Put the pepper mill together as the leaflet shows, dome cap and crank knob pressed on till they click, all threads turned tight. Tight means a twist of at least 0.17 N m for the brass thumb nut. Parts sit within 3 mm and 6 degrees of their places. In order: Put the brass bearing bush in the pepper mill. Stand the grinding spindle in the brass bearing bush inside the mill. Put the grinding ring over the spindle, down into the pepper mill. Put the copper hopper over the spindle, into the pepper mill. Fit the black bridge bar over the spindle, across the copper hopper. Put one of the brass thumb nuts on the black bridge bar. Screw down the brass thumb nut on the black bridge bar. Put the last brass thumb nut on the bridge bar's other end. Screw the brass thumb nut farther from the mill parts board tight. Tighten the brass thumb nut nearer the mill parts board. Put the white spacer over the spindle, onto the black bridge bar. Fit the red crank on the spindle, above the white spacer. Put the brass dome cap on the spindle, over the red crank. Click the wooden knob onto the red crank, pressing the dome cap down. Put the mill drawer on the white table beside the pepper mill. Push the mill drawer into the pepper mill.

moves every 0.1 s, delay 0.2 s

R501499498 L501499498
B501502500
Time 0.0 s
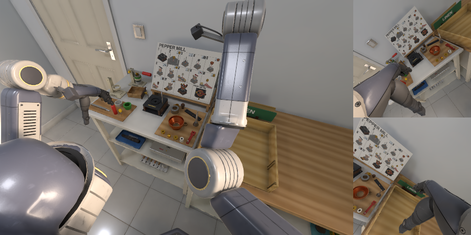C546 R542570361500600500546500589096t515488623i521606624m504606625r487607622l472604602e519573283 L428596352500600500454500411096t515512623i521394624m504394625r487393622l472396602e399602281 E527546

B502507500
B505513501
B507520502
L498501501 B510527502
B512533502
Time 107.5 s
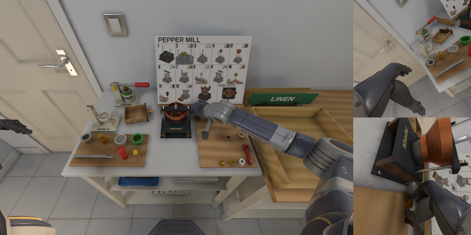C548 R531638375530584545416500555019t515523624i515570625m506544574r490540566l479539560e601589292 L381594307500600500499500400096t515512623i521394624m504394625r487393622l472396602e387601231 E500549

hold
Rt500505500i500495500
hold
Rt500505500i500495500
Rt500504500i500495500
Rt500504500i500495500
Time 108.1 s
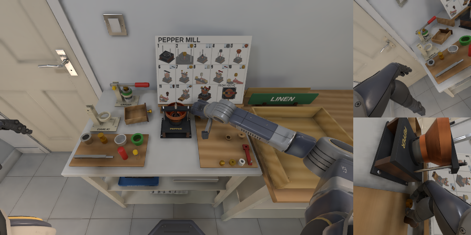C548 R531638375530584545416500555012t515528624i515566625m506543574r490540566l479539560e601589292 L381594307500600500499500400096t515512623i521394624m504394625r487393622l472396602e387601231 E500549

Rt500502499i500497499
Rt500508498i501492498m500500498r500501498l500500498
Rt501513496i502488496m500500497r500500497l501500497
R501495499t501514496i502487496m500500497r500500497
R501486499t501515496i502486496m500500497r500500497l501501497
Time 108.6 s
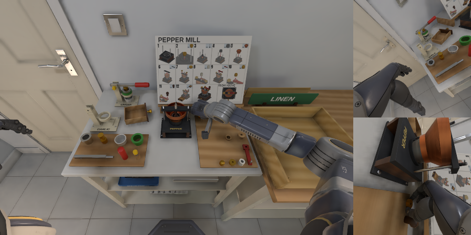C549 R531638375530584545416500555010t515529624i515564625m506544573r490540564l479539558e601589292 L381594307500600500499500400096t515512623i521394624m504394625r487393622l472396602e386601231 E500549

R500480499m500500497r500500497
R500478499t502515496m500500497r500500497l500500498
R500477499m500500497r500500497l500500498
R501476500
R501478499m500500497r500501497l500501498
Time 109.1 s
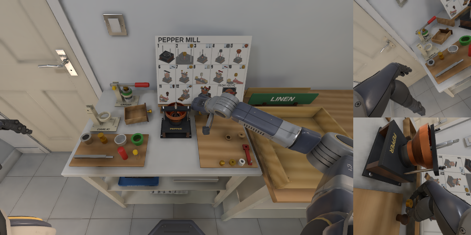C548 R531628375530584545416500555009t515530624i515563625m506544568r491540560l479540554e602584294 L381594307500600500499500400096t515512623i521394624m504394625r487393622l472396602e387601231 E500549

R501481499500499500500
R500485498500496500500m500500497l500501498e503487502
R500486497500492500500r499501499
R498486495500488500500
R495483493500484500500m500501499r499501499l500501499
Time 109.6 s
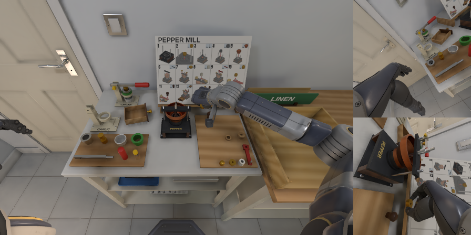C549 R531619375527584547413501549009t515530624i515563625m507544564r490541557l479541551e604577295 L381595307500600500499500400096t515512623i521394624m504394625r487393622l472396602e387601231 E500549

R493481491500482500500
R491482489500482500500
R491482489500482500500
R491483489500482500500
R491484489500482500500
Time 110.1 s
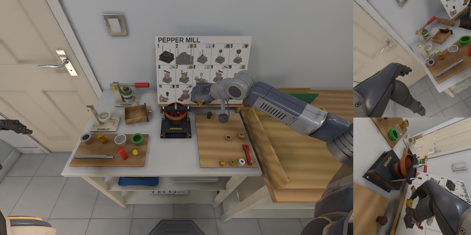C548 R526609371511584553402501519010t515530624i515563625m507545563r490542556l478542551e607572293 L381595307500600500499500400096t515512623i521394624m504394625r487393622l472396602e387601231 E500549

R490485489500481500500
R490485489500481500500
R490486489500482500500e494500506
R490487489500482500500e493499507
R491489490500481500500e492499508
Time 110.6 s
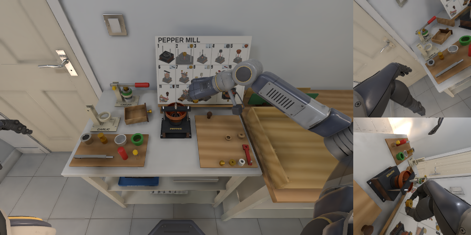C549 R519601365492584553401501483010t515530624i515563625m507545563r490542556l478542551e605573295 L381595307500600500499500400096t515512623i521394624m504394625r487393622l472396602e387601231 E500549

R491492491500481500500
R492494492500482500500
R495498494500485500500
R498502496500488500500
R499505497500492500500
